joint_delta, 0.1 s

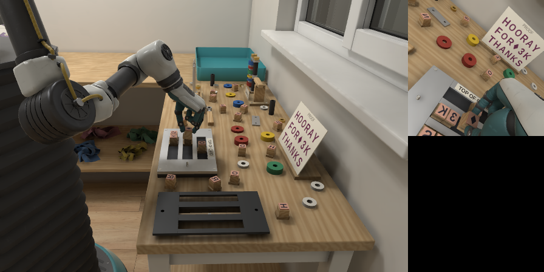R joints -20 31 120 0 -87 74, 303 -405 79, -5 10 -99, 50 -86 -12, 7, tips 15 32 124, 15 64 125, 7 45 63, -10 42 56, -22 42 51. Torso joints 417. Base. Camera -384 -810 473, 79 41 -46, 47 -88 2

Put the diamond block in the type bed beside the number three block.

R504494498498488501493t501515495i502486496m500500500r500500500l500500500 B500500500
